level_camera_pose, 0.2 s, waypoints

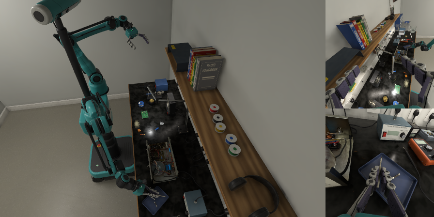R -41 1252 414, 79 60 -11, -14 0 -99, 7. L -153 622 1266, 60 45 -66, -74 1 -67, 116. Camera 1278, 0 72 70, 100 0 0
R490813353579560489486500401007 L462656566560545434426501433116

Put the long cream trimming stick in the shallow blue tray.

R490814354579561489486500401000
